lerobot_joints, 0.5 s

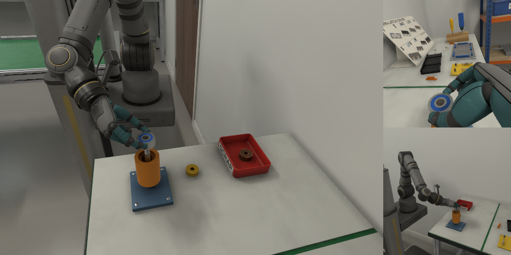R joints 93 6 -20 121 82 54 -51, 85 -428 161, 80 -8 -59, -10 -99 0, 19, tips 13 16 104, 12 59 105, 5 38 53. Torso joints 451. Camera 116 -794 467, 14 78 -61, 99 -14 4
{"j1.pos": 92.6, "j2.pos": 6.4, "j3.pos": -19.6, "j4.pos": 121.3, "j5.pos": 82.1, "j6.pos": 53.9, "j7.pos": -51.3, "grip.pos": 24, "thumb_x.pos": 12.8, "thumb_y.pos": 16.4, "thumb_z.pos": 104.2, "index_x.pos": 12.2, "index_y.pos": 59.4, "index_z.pos": 104.9, "middle_x.pos": 5.2, "middle_y.pos": 37.5, "middle_z.pos": 53.4, "t1.pos": 450.5}

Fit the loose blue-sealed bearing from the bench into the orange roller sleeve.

{"j1.pos": 92.9, "j2.pos": 9.1, "j3.pos": -19.5, "j4.pos": 122.6, "j5.pos": 85.5, "j6.pos": 54.1, "j7.pos": -56.1, "grip.pos": 5, "thumb_x.pos": 13.7, "thumb_y.pos": 29.8, "thumb_z.pos": 101.6, "index_x.pos": 14.3, "index_y.pos": 46.7, "index_z.pos": 101.8, "middle_x.pos": 5.2, "middle_y.pos": 37.5, "middle_z.pos": 53.4, "t1.pos": 450.5}
